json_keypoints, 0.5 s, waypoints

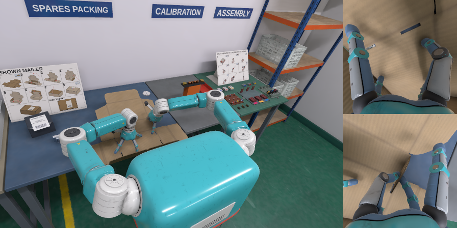R 556 -101 852, 48 -1 -88, -29 -95 -15, 0, tips 0 -6 123, 84 0 118, 0 5 123, -83 0 118. L 469 80 793, 1 0 -100, 94 35 1, 117, tips 0 63 123, 92 0 112, 0 -68 122, -93 0 111. Base. Camera -255 329 1663, 64 -45 -63, -48 -87 14
{"right": {"points": [498.6, -99.4, 956.8, 559.3, -91.4, 853.1, 553.5, -110.3, 850.2], "thumb": [0.0, -6.4, 122.9], "index": [83.5, 0.0, 118.3], "middle": [0.0, 5.2, 122.8], "ring": [-83.5, 0.0, 118.4]}, "left": {"points": [467.7, 80.4, 913.3, 532.6, 104.4, 793.7, 404.5, 56.0, 792.9], "thumb": [0.0, 62.6, 122.5], "index": [92.4, 0.0, 111.9], "middle": [0.0, -67.7, 122.3], "ring": [-93.3, 0.0, 111.2]}, "base": [0.0, 0.0, 0.000]}

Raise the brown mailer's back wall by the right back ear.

{"right": {"points": [452.2, -80.0, 935.0, 522.4, -78.4, 837.2, 510.5, -93.0, 830.5], "thumb": [0.0, 10.9, 111.1], "index": [77.7, 0.0, 120.7], "middle": [0.0, -18.3, 105.0], "ring": [-81.7, 0.0, 119.0]}, "left": {"points": [471.1, 82.7, 899.7, 526.3, 106.0, 779.0, 413.3, 59.0, 780.4], "thumb": [0.0, 63.6, 123.0], "index": [94.9, 0.0, 109.6], "middle": [0.0, -62.6, 123.6], "ring": [-94.9, 0.0, 109.7]}}
